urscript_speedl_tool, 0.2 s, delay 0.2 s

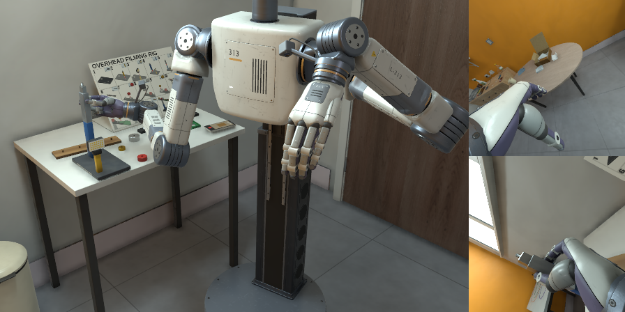R -526 613 1660, -70 -24 -68, -70 0 72, 24, tips 24 26 125, 17 65 125, 6 65 126, -10 43 56, -22 42 50. L 124 407 816, 0 100 0, 53 0 84, 96, tips 15 12 123, 21 -106 124, 4 -106 125, -13 -107 122, -28 -104 102. Base. Camera 841, 0 45 90, 100 0 0

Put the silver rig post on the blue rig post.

speedl(in_tool([0.000, 0.000, 0.000, 0.00, 0.00, 0.00]), a=5) # right
rq_move(155) # right
set_thumb([-0.020, -0.017, -0.004]) # right
set_index([0.012, 0.018, 0.000]) # right
set_middle([0.000, 0.018, -0.004]) # right
set_ring([0.001, -0.009, 0.021]) # right
set_little([0.001, -0.008, 0.015]) # right
speedl(in_tool([0.000, 0.000, 0.000, 0.00, 0.00, 0.00]), a=5) # left
rq_move(0) # left
set_thumb([0.000, 0.000, 0.000]) # left
set_index([0.000, 0.000, 0.000]) # left
set_middle([0.000, 0.000, 0.000]) # left
set_ring([0.000, 0.000, 0.000]) # left
set_little([0.000, 0.000, 0.000]) # left
set_base([0.000, 0.000, 0.00])
